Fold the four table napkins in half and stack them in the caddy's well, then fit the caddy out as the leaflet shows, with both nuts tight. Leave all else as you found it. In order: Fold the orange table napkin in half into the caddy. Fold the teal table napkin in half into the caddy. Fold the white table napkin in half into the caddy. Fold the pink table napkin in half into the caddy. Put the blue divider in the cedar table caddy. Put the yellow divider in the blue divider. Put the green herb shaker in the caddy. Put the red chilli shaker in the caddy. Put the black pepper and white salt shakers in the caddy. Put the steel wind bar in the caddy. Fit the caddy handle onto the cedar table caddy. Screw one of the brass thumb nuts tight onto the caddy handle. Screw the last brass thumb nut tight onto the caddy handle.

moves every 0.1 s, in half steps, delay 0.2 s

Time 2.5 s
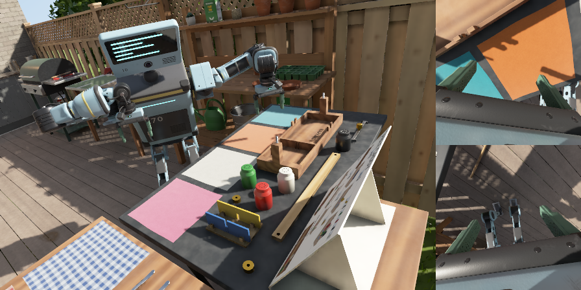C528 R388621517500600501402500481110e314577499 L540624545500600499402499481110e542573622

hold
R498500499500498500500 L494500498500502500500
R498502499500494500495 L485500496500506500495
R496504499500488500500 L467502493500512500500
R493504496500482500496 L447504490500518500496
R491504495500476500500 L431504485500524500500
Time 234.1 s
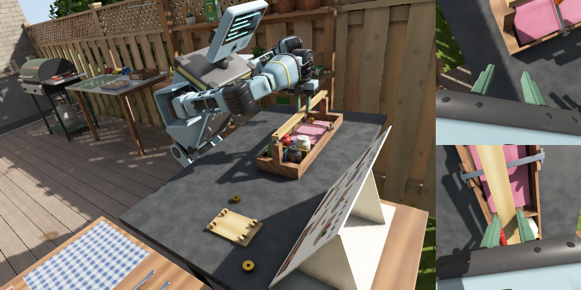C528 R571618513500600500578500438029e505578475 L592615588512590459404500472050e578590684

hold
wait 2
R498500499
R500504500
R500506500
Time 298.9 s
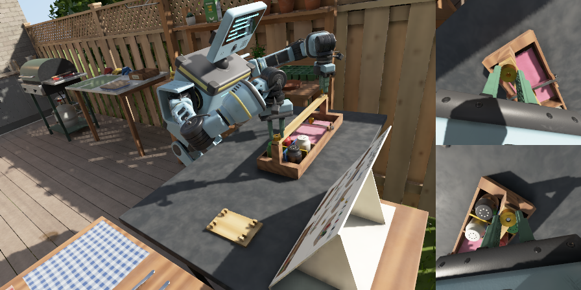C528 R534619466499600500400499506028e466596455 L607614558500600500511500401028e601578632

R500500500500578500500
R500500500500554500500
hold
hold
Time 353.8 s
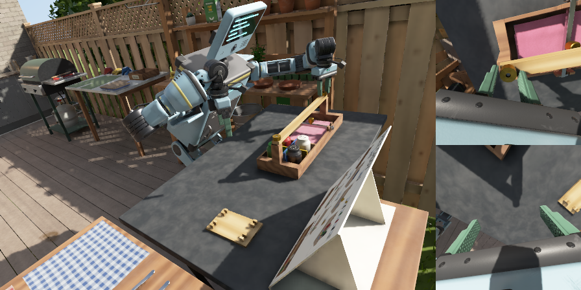C528 R489606472500600500520500402110e420581455 L607617558500600500411500455033e603597627

hold
L500500500500500500497
hold
L500500500500500500497
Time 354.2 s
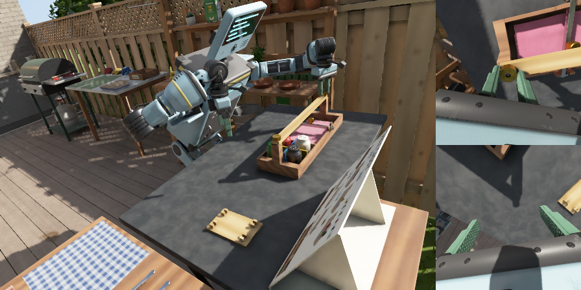C528 R489606472500600500520500402110e420581455 L607617558500600500411500455030e603597627

hold
L500500500500500500497
L500500500500500500497
L500500500500500500497
L500500500500500500497
L500500500500500500497
L500500500500500500497
L500500500500500500497
L500500500500500500497
L500500500500518500497
L500500500500550500497
L500500500500572500497
L500500500500580500497
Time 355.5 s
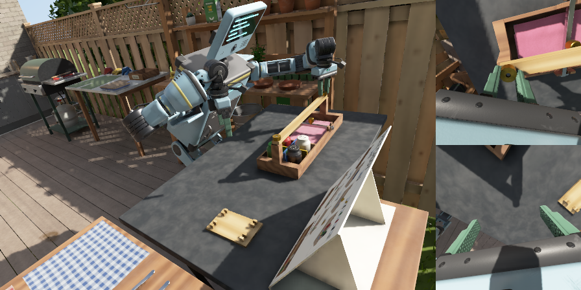C528 R489606472500600500520500402110e420581455 L607617558500600500407500464027e603597627

L500500500499582502497
L500500500499580502500
L500500500499580502500
L500500500500582500500
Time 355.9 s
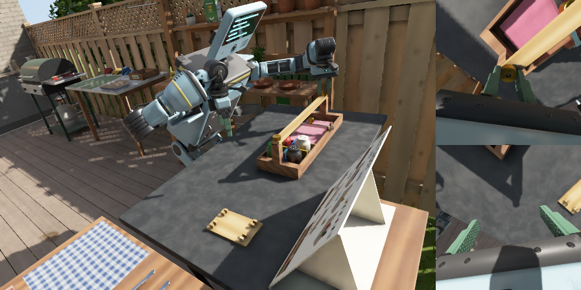C528 R489606472500600500520500402110e420581455 L607617558500600500403500522027e603597627

L500500500500582500500
L500500500502580501500
L500500500502580501500
L500500500499582502500
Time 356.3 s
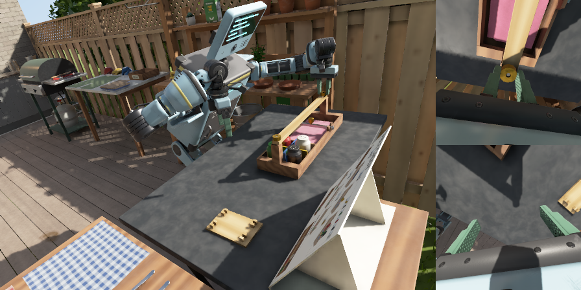C528 R489606472500600500520500402110e420581455 L607617558500600500432500573027e603596627

L500500500499582502500
L500500500499580502500
L500500500500580500500
L500500500500580500500
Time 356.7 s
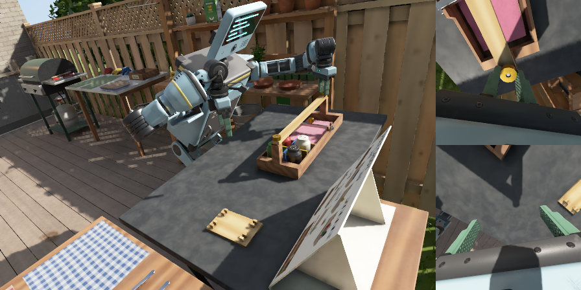C528 R489606472500600500520500402110e420581455 L607617558500600500485500599027e603596627

L500500500500580500500
L500500500500580500500
L500500500501580502500
L500500500501582502500
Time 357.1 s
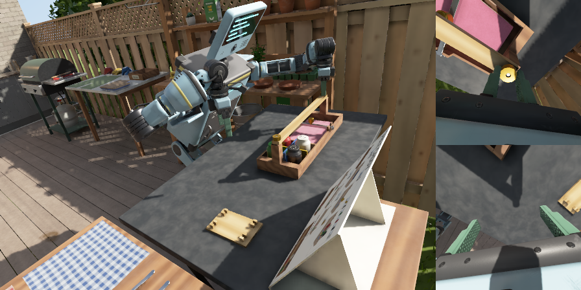C528 R489606472500600500520500402110e420581455 L607617558501600500537499593027e603596627

L500500500500582500500
L500500500500562500500
L500500500500532500500
hold
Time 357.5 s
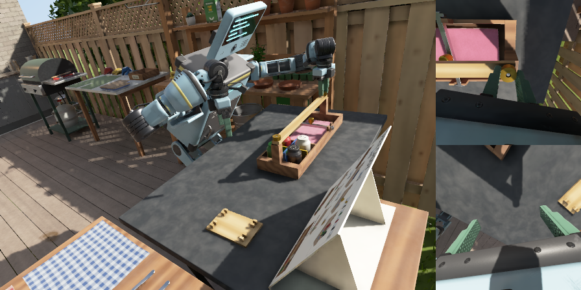C528 R489606472500600500520500402110e420581455 L607618558501600501583499556027e603596627

hold
L500500500500500500515
hold
hold
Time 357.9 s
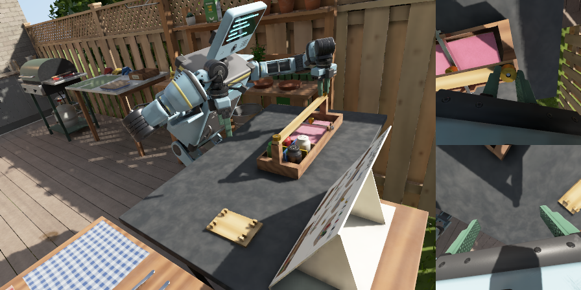C528 R489606472500600500520500402110e420581455 L607618558501600501590499544027e603596627

hold
hold
hold
L500500500500478500500
L500500500500438500500
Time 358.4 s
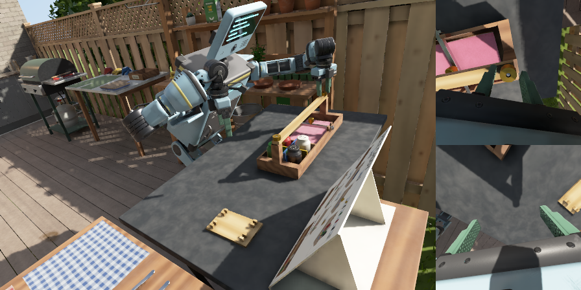C528 R489606472500600500520500402110e420581455 L607618558501600501590499544042e603596627

L500500500500410500500
L500500500501400498500
L500500500501398498500
L500500500501398498500
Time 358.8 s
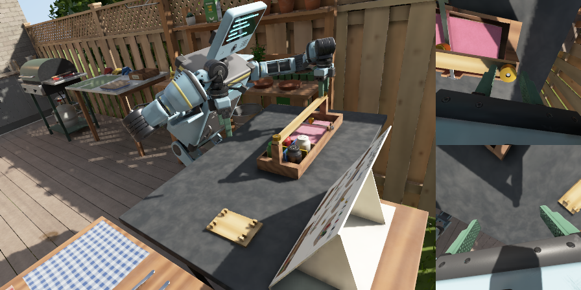C528 R489606472500600500520500402110e420581455 L607618558500600501559499581042e603596627

L500500500500400500500
L500500500500400500500
L500500500500398500500
L500500500501400498500
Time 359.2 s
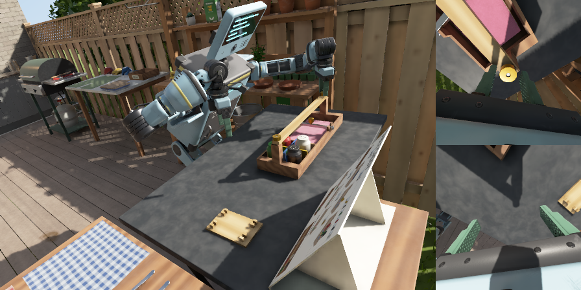C528 R489606472500600500520500402110e420581455 L607618558500600501479499598042e603596627

L500500500501400498500
L500500500500400500500
L500500500500400500500
L500500500500400500500
